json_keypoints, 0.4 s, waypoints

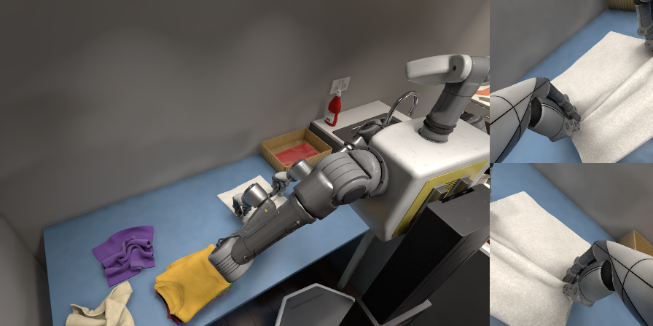R 524 87 35, -11 -3 -99, 96 25 -11, 0, tips 18 47 133, 25 62 135, 6 60 134, -11 56 131. L 470 297 35, -10 -1 -99, -98 -14 10, 0, tips 18 -48 133, 25 -60 136, 6 -62 136, -12 -54 131. Base. Camera -290 688 1081, 68 -33 -66, -40 -92 5
{"right": {"points": [536.4, 89.7, 154.2, 514.1, 84.1, 36.0, 533.4, 89.2, 33.8], "thumb": [18.0, 46.6, 132.6], "index": [24.8, 61.7, 135.5], "middle": [6.1, 59.6, 134.4], "ring": [-10.9, 56.0, 131.3]}, "left": {"points": [482.2, 298.3, 154.2, 460.1, 295.2, 35.9, 479.8, 298.0, 33.9], "thumb": [18.2, -48.0, 133.0], "index": [25.3, -59.7, 135.5], "middle": [6.4, -61.8, 135.9], "ring": [-11.8, -54.1, 131.3]}, "base": [0.0, 0.0, 0.000]}

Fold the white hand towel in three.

{"right": {"points": [536.3, 89.5, 152.2, 514.1, 84.1, 34.0, 533.4, 89.2, 31.9], "thumb": [20.1, 67.0, 123.2], "index": [22.5, 46.6, 129.0], "middle": [5.9, 53.2, 131.4], "ring": [-11.0, 55.9, 131.3]}, "left": {"points": [481.8, 298.0, 152.3, 460.1, 295.2, 33.9, 479.8, 298.0, 31.9], "thumb": [20.2, -70.9, 122.2], "index": [22.1, -44.7, 129.2], "middle": [6.5, -53.2, 131.3], "ring": [-11.8, -55.0, 131.3]}, "base": [0.1, -0.7, 0.000]}
